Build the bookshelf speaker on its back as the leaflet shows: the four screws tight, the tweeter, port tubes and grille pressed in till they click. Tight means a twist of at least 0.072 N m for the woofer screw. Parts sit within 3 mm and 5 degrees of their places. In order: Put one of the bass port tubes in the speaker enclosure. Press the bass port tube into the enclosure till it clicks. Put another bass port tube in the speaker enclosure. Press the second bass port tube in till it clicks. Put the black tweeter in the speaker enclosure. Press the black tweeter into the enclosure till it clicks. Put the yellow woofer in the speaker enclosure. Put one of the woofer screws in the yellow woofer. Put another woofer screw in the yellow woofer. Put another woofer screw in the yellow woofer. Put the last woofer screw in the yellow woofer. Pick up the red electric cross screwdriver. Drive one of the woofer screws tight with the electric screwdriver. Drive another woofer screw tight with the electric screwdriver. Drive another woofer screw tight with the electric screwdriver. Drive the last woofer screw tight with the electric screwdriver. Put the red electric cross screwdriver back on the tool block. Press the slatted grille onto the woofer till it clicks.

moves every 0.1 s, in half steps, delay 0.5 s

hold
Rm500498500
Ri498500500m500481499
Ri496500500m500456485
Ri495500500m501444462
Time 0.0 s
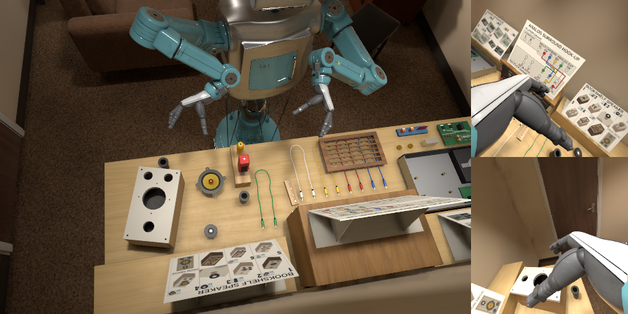C567 R469736381484556418402500519096t515488623i521606624m504606625e443680435 L571735387438542434422476558096t515512623i521394624m504394625e640748442

Ri496500500m502457456
Rm502480467
hold
Rm501498493
Rm500500495
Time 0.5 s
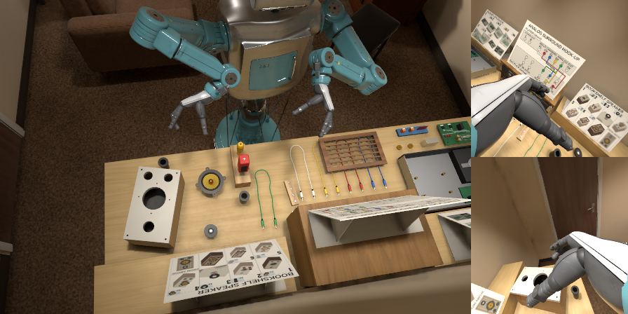C567 R469736381484556418402500519087t515488623i519605624m504575619e443680435 L571735387438542434422476558096t515512623i521394624m504394625e640748442

R500502500
R496508502503502495500
R492518504508504489500e487506508
R487530508514508480500e481510513
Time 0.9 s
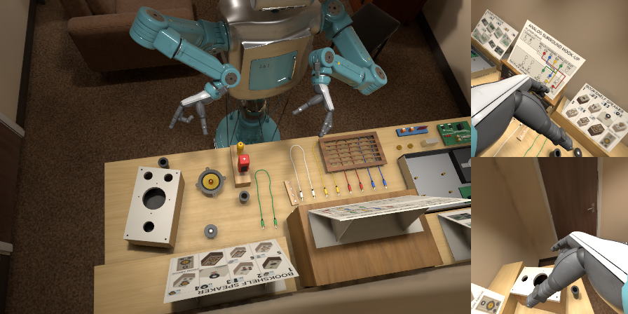C567 R469736381484556418402500519071t515488623i516605624m506544579e443680435 L571735387438542434422476558096t515512623i521394624m504394625e640748442

R486542512518512471500e474514516
R490554517522514462500e464522519
R498564520526516453500e458530521
R510570524527516441500e453538525
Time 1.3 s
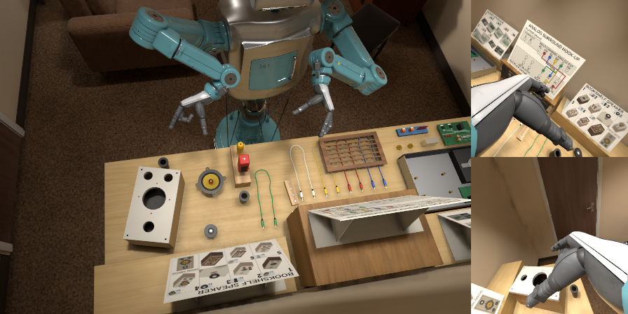C567 R468737381485557419402502520072t515488623i516605624m506544574e442680435 L571735387438542434422476558096t515512623i521394624m504394625e640748442

R527572527528518429500e449546527
R549566528529520418500e449556527
R573556522529522408500e448568524
R594536513526524398500e451580521
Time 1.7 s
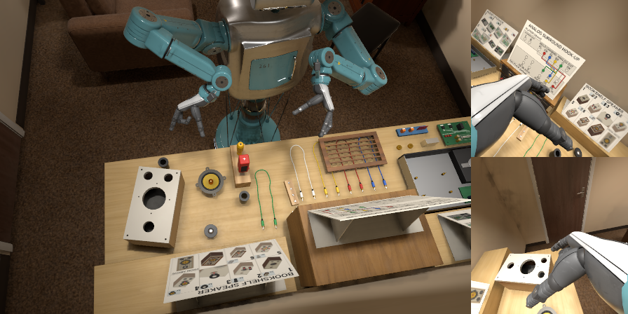C567 R466747384493570429407520529072t515488623i516605624m506544574e437683438 L571735387438542434422476558096t515512623i521394624m504394625e640748442

R612510498523526389500e456588517
R619478482520530382500e462596512
R617446460518536378500e472606502
R603422438519542376500
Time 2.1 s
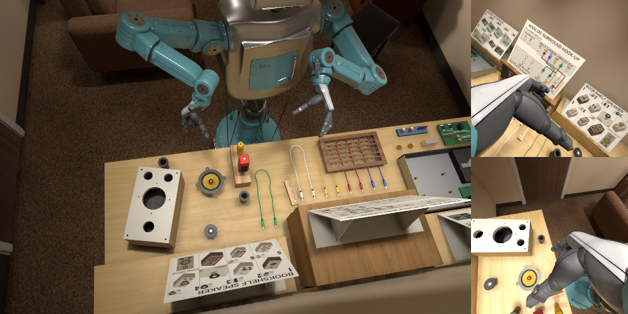C567 R475762390525579444433556549072t515488623i516605624m506544574e427693443 L571735387438542434422476558096t515512623i521394624m504394625e640748443

R582408416522546376500
R558408394529552380500e510616468
R535424378537556389500e526612457
R524452370548556399500e541604446
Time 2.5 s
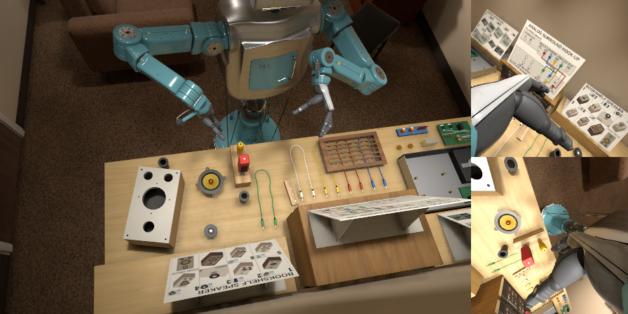C567 R499761389567549445501574567072t515488623i516605624m506544574e418710446 L571735387438542434422476558096t515512623i521394624m504394625e640748442

R524492370559554414500e555594436
R540532379569548431500
R565568399577540447500e583570424
R591596427582532465500e593554424
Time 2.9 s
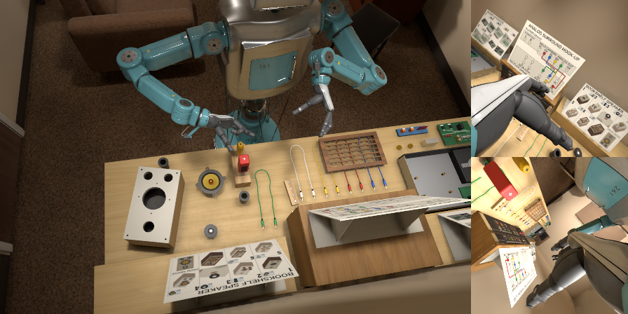C567 R515741370565501424573527562072t515488623i516605624m506544574e416733443 L571735387438542434422476558096t515512623i521394624m504394625e640748442

R617620463588520484500e601538424
R632622498587512498500e605522428
R636614530587504508500e609508433
R628596552585500512500
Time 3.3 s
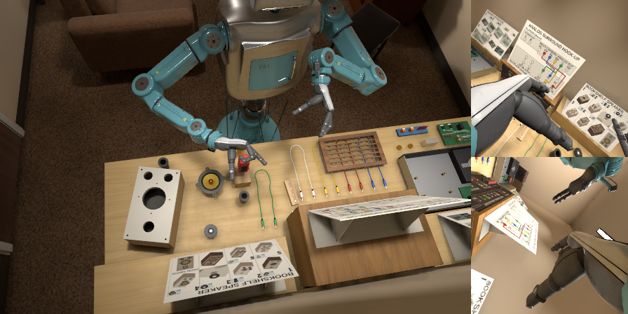C567 R520742343534511407587458527072t515488623i516605624m506544574e427752430 L571735387438542434422476558096t515512623i521394624m504394625e640748442

R611570562584504506500e606500455
R590538557589512492500e601508472
R566508542589522478500e585520487
R540492523581528469500e564526499
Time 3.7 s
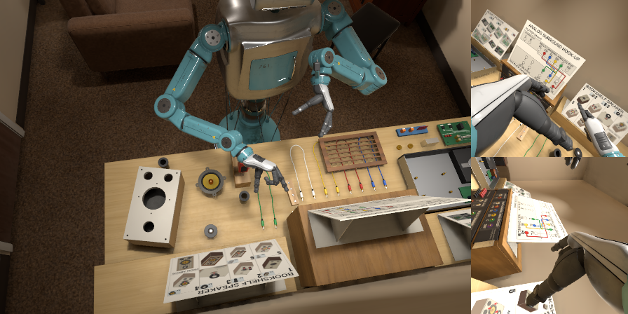C567 R544768337524562425583447483072t515488623i516605624m506544574e447761414 L571735386438542434422476558096t515512623i521394624m504394625e640748442

R519488508569528468500e546528508
R507490500558526470500e533526512
R503492500551522473500e526524511
R503496500545518478500e522522511
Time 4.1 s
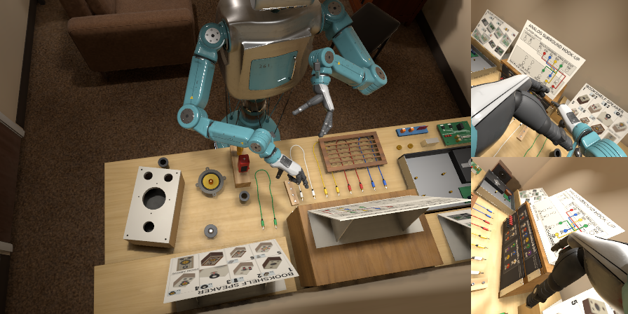C567 R565781351523594475581467451072t515488623i516605624m506544574e469761405 L571735387438542434422476558096t515512623i521394624m504394625e640748442

R500498500540516482500
R500498500532512486500e516514509
R499498502524510487500
R499500502516506492500
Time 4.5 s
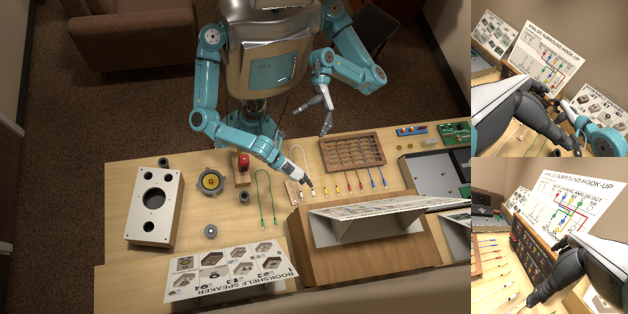C567 R570779355545588517561484423072t515488623i516605624m506544574e481768407 L571735387438542434422476558096t515512623i521394624m504394625e640748442

R500500500510504497500
hold
R500500500
hold
